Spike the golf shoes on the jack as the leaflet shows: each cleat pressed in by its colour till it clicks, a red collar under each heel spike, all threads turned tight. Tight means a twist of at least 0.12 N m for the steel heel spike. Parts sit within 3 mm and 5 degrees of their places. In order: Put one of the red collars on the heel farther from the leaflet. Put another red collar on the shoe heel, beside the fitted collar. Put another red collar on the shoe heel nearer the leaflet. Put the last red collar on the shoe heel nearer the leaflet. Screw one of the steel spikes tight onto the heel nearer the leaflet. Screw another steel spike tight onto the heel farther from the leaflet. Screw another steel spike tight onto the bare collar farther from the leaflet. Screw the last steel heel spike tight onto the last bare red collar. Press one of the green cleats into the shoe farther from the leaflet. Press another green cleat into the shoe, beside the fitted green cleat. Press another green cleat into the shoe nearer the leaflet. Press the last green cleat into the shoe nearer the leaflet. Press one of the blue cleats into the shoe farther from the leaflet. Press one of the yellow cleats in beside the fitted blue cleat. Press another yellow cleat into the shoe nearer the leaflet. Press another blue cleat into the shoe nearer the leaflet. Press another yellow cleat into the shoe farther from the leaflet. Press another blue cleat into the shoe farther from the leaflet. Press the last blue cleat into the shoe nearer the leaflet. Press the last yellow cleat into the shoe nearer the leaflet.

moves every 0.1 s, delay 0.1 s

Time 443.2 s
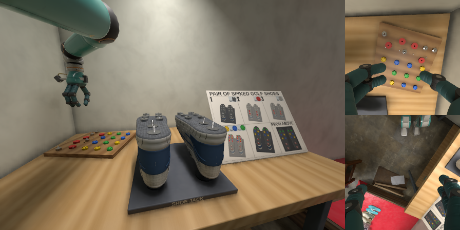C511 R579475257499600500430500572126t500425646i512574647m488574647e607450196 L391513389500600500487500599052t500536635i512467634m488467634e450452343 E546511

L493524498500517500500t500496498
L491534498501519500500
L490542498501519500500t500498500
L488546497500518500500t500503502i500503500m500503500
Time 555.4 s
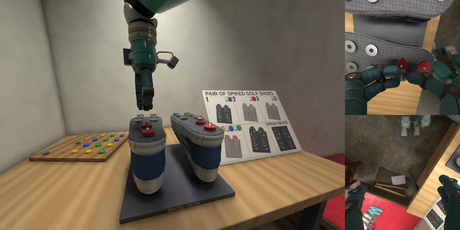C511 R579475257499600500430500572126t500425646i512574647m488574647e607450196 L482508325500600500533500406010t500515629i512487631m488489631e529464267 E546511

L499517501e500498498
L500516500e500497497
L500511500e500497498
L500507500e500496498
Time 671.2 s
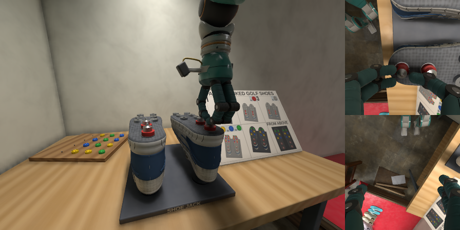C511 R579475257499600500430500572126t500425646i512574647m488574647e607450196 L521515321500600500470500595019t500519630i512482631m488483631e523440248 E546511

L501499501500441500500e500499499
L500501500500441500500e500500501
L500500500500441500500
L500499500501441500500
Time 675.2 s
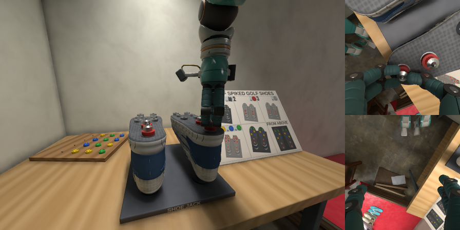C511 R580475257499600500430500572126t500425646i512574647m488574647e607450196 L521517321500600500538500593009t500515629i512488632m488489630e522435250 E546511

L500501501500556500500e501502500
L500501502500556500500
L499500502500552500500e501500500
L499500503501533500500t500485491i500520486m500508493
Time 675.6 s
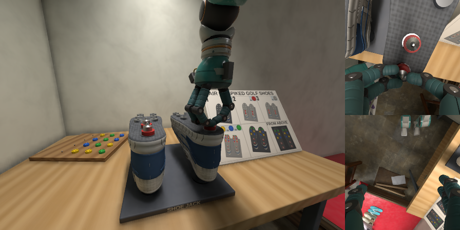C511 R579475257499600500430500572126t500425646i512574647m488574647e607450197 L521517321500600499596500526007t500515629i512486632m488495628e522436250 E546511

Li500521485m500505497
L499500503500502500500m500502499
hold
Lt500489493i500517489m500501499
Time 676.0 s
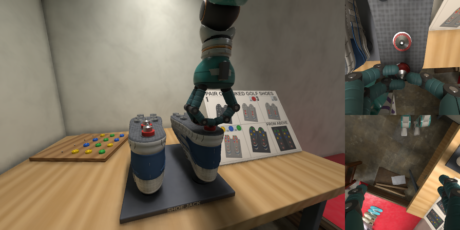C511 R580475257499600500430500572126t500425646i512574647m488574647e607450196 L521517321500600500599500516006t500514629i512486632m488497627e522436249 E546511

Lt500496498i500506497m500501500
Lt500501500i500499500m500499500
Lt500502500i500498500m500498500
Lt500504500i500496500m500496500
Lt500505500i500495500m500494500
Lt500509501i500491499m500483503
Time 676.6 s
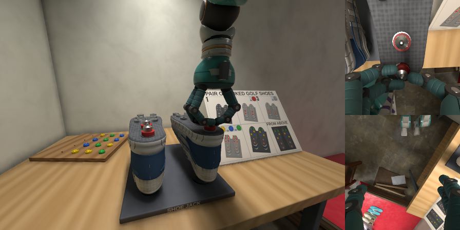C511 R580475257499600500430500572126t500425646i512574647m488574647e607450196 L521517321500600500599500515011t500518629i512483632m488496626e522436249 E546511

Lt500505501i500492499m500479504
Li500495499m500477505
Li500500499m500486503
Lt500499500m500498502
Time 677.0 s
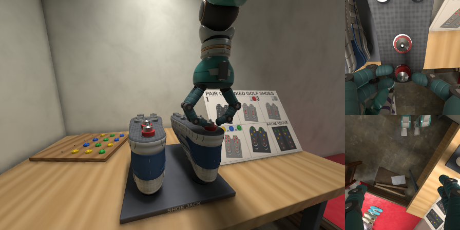C511 R579475257499600500430500572126t500425646i512574647m488574647e607450196 L521517321500600500599500516031t500523630i512476631m488474630e522436250 E546511

L501500500i500502500m500504501
Lm500505500
L500497500
L500493500500499500500
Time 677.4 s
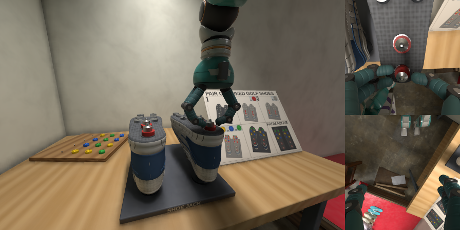C511 R579475257499600500430500572126t500425646i512574647m488574647e607450196 L521517321500600500599500516028t500523630i512478631m488477631e522436250 E546511

L499487500500495500500
L497481501500490500500
L488479505500485500500
L477481511500481500500
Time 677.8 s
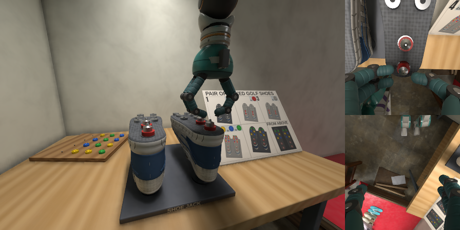C511 R579475257499600500430500572126t500425646i512574647m488574647e607450196 L520510322500600500596500526027t500523630i512478631m488478631e521434249 E546511

L461487518500480500500
L448494523500480500500
L442499525500480500500e502498537
L442500526500480500500
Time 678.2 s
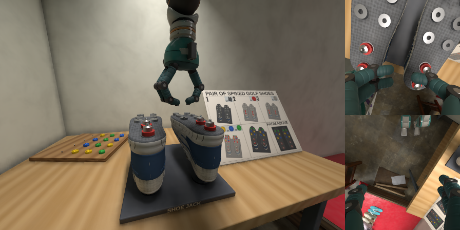C511 R579475257499600500430500572126t500425646i512574647m488574647e607450196 L501505330501600500584500554027t500523630i512478631m488478631e520429258 E546511

L442500526501480501500
L442500526501481501500
L442500525500481501500
L442500525500480501500
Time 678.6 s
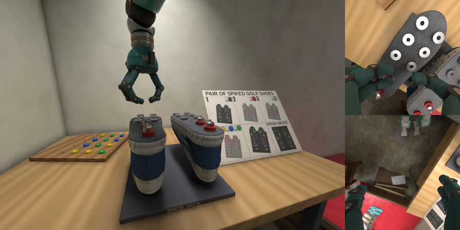C511 R580475257499600500430500572126t500425646i512574647m488574647e607450196 L476506341501600500564500577027t500523630i512478631m488478631e517427279 E546511

L442500526500480500500
L443502526501480500500e470497551
L446511524501480501500
L451523521500480501500
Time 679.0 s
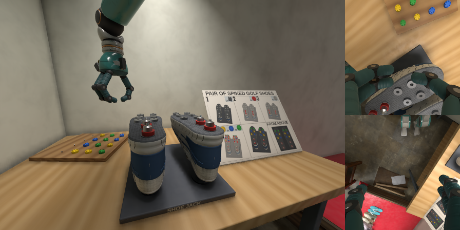C511 R580475257499600500430500572126t500425646i512574647m488574647e607450196 L450506352501600500538500593027t500523630i512478631m488478631e506425302 E546511

L462538517500480501500
L472552513501480500500
L478558510501480500500
L482558508501480501500
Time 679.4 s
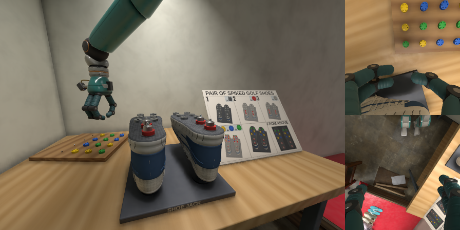C511 R580475257499600500430500572126t500425646i512574647m488574647e607450196 L434525359501600500508500600027t500523630i512478631m488478631e495435322 E546511

L485551506500480501500
L488541505500481500500
L492529503501484500500
L495519502501487500500
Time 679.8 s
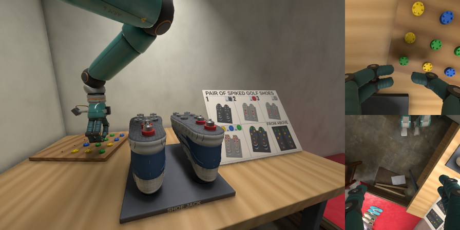C511 R580475257499600500430500572126t500425646i512574647m488574647e607450196 L428545362500600499478501598027t500523630i512478631m488478631e488451332 E546511

L498509501
L499503500500498500500
hold
hold
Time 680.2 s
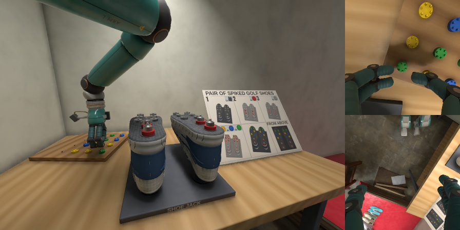C511 R580475257499600500430500572126t500425646i512574647m488574647e607450196 L427549362500600500470500595027t500523630i512478631m488478631e487455334 E546511

L501508499
L501516499
L500517500e496507503
L500513500
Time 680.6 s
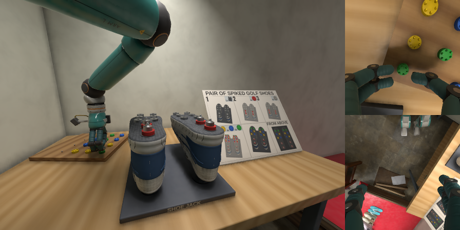C511 R580475257499600500430500572126t500425646i512574647m488574647e607450196 L427553362500600500470500595027t500523630i512478631m488478631e486457335 E546511

L500508500
L500506500
L500503500
hold
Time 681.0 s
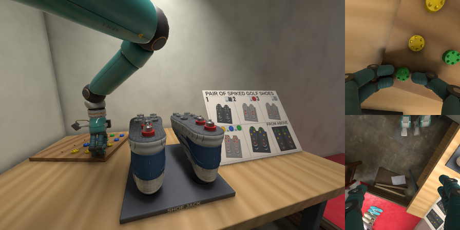C511 R580475257499600500430500572126t500425646i512574647m488574647e607450196 L427557362500600500470500595027t500523630i512478631m488478631e485459336 E546511

hold
Lt500497500i500504500m500504500
Li500505500m500505500
Lt500497500i500505500m500505500
Lt500497500i500505500m500505500
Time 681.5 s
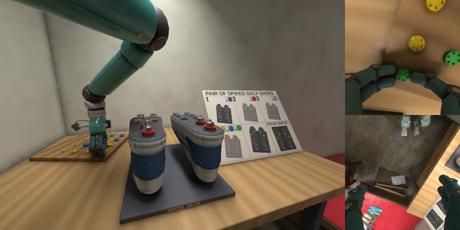C511 R579475257499600500430500572126t500425646i512574647m488574647e607450196 L427557362500600500470500595021t500520630i512482631m488481631e485459336 E546511

Lt500497500i500505500m500505500
Lt500496500i500505500m500505500
Lt500501500i500501500m500505500
Lt500500499i500501499m500501499
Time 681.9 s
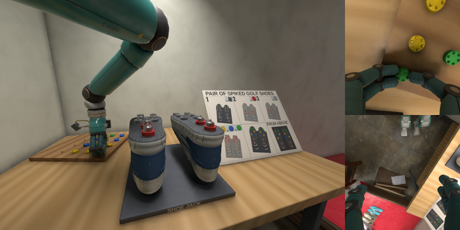C511 R579475257499600500430500572126t500425646i512574647m488574647e607450196 L427557362500600500470500595015t500518630i512486631m488486631e485459336 E546511

Lt500498497i500503498m500502498
Lt500496498
Lm500502499
L500496500
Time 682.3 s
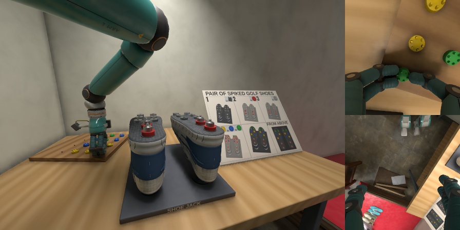C511 R579475257499600500430500572126t500425646i512574647m488574647e607450196 L427557362500600500470500595015t500518629i512486631m488487631e485459336 E546511

L500491500
L500485500500498500500
L501480500500496500500
L505473500500494500500i500503499m500503499
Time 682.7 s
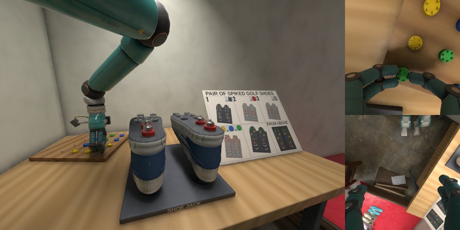C511 R579475257499600500430500572126t500425646i512574647m488574647e607450196 L427552362500600500468500595015t500518629i512486631m488486631e486457335 E546511

L509465500500492500500
L512454500500492500500
L515446500500492500500
L517443500500492500500t500496499i500504498m500503498
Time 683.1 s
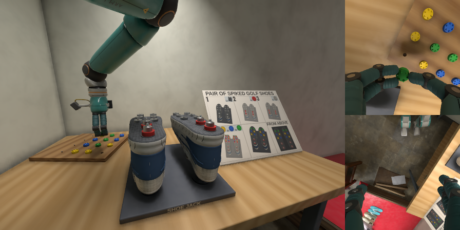C511 R579475257499600500430500572126t500425646i512574647m488574647e607450196 L432535362500600501457500590015t500518629i512486631m488487631e491447330 E546511

L518444500499492500500
L524448500499492500500
L532455500499492500500
L544471499500492500500m500504498
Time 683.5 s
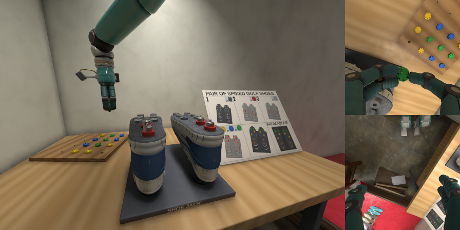C511 R579475257499600500430500572126t500425646i512574647m488574647e607450196 L441511362500600500447500584014t500518630i512486631m488487631e498436319 E546511

L553487499500492500500
L550499500499491500500e524507474
L540504500499492500500
L527508500500493499500
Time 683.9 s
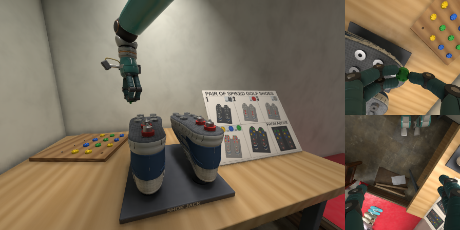C511 R579475257499600500430500572126t500425646i512574647m488574647e607450196 L462506362499600500436500577014t500518630i512486631m488487631e510436306 E546511

L516510500500495499500
L507507500500497500500
L502502500500499500500
hold
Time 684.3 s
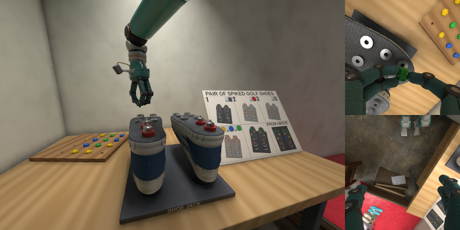C511 R579475257499600500430500572126t500425646i512574647m488574647e607450196 L468509362499600500431500573014t500518630i512486631m488487631e514440302 E546511

hold
L500508500
L500516500
L500516500
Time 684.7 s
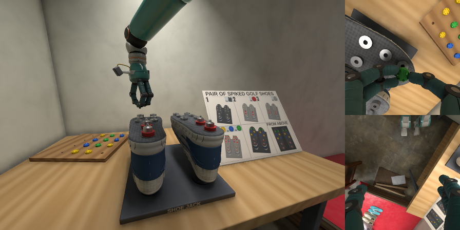C511 R579475257499600500430500572126t500425646i512574647m488574647e607450196 L468513362500600500431500573014t500518630i512486631m488487631e514441303 E546511

L500511500
L500507500
L500505500
L500504499
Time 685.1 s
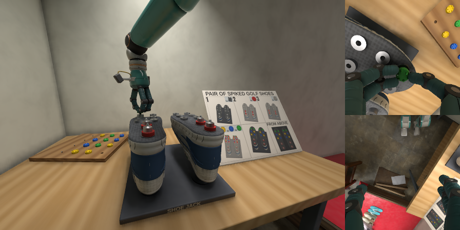C511 R579475257499600500430500572126t500425646i512574647m488574647e607450196 L468516362500600500431500573014t500518630i512486631m488487631e514443304 E546511

L500504499
L500502500
hold
hold
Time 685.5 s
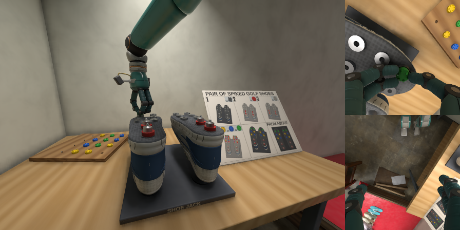C511 R579475257499600500430500572126t500425646i512574647m488574647e607450196 L468517362500600500431500573014t500518630i512486631m488487631e514444304 E546511

L500503500t500492496i500508496m500507496
L500506500t500486492i500512493m500512493
L500507500t500482489i500515491m500515491
L500509500
L500511500
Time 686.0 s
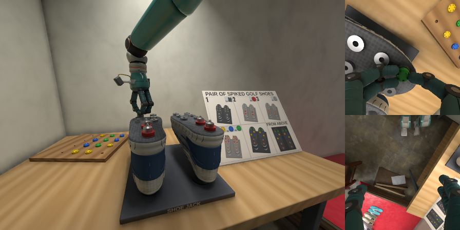C511 R579475257499600500430500572126t500425646i512574647m488574647e607450196 L468518362500600500431500573014t500518629i512486630m488487630e514445304 E546511

L500511500t500482489
Lm500515492
hold
L500507500
L500504500
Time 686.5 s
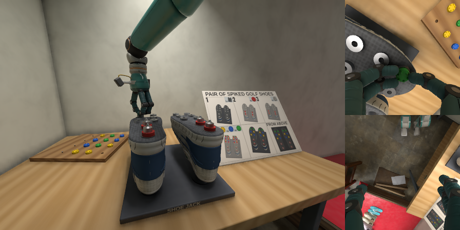C511 R580476257499600500430499572126t500425646i512574647m488574647e607450197 L468518362500600501431499573014t500518629i512486630m488487630e514445305 E546511

L500500500
L500496500
L500496500
hold
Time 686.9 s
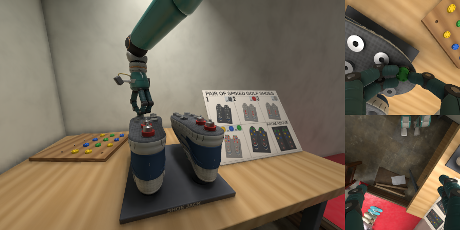C511 R579475257499600500430500572126t500425646i512574647m488574647e607450196 L468517361500600500431500573014t500517630i512486631m488487631e515444304 E546511

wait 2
Lt500486491i500512493m500512493
Lt500495497i500504498m500504498
Lt500501500i500499500m500499500
Lt500503500i500498500m500498500
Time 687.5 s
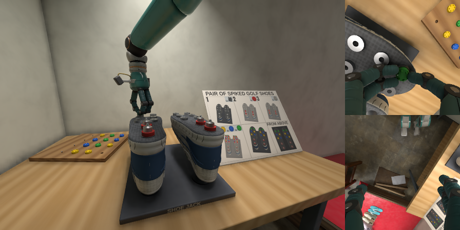C511 R579475257499600500430500572126t500425646i512574647m488574647e607450196 L468517362500600500431500573014t500517630i512486632m488486632e514444304 E546511

Lt500504500i500496500m500496500
Lt500505500i500495500m500495500
Lt500504500i500494500m500493500
Li500496499m500495499
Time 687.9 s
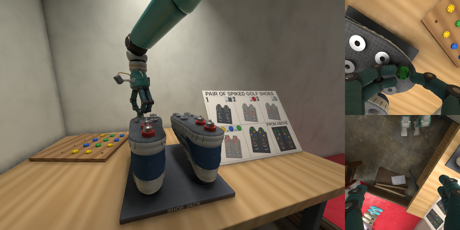C511 R580475257499600500430500572126t500425646i512574647m488574647e607450196 L468517362500600500431500573022t500522630i512482632m488483631e514444304 E546511

hold
hold
L500500500
L500497500t500499500
L500494500
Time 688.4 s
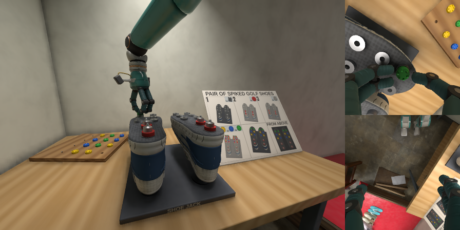C511 R579475257499600500430500572126t500425646i512574647m488574647e607450196 L468517362500600500431500573028t500523630i512479631m488479631e514444304 E546511

L500488500
L497482501500499500500
L489479506
L479480512500498500500e484486515
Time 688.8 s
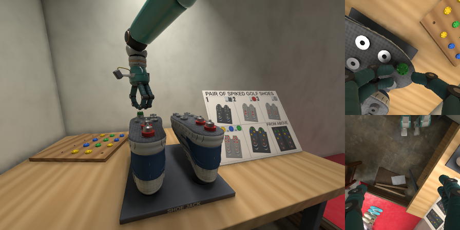C511 R579475257499600500430500572126t500425646i512574647m488574647e607450196 L468512362500600500431500572027t500522630i512479631m488479631e514442303 E546511

L466487520
L454495527500498500500
L450506529
L451515528500498500500
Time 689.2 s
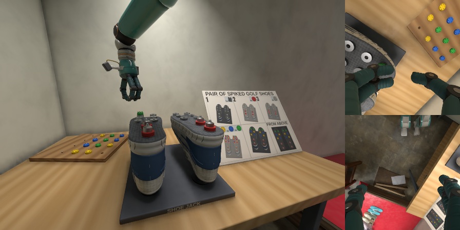C511 R579475257499600500430499572126t500425646i512574647m488574647e607450196 L454506370500600500429500570027t500522630i512479631m488478631e504438315 E546511

L457527524
L462538521501498500500
L467545519
L469547517501498500500e471527523
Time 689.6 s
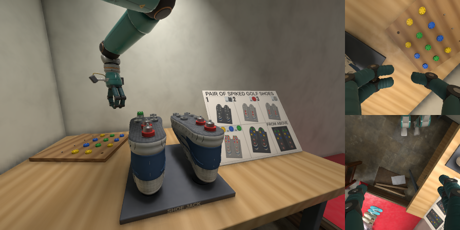C511 R579475257499600500430500572126t500425646i512574647m488574647e607450196 L434517381500600499427501568027t500522630i512479631m488478631e488445330 E546511

L470548517e470529521
L471547516501498500500e469532518
L475541514e472530514
L480532511501498500500e477523509
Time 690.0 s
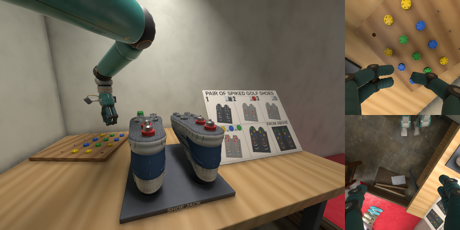C511 R579475257499600500430500572126t500425646i512574647m488574647e607450196 L421538388500600500425501567027t500522630i512479631m488478631e475459340 E546511

L486524508e483519506
L491515505500499500500e489512503
L496508502e495506502
Le499502501
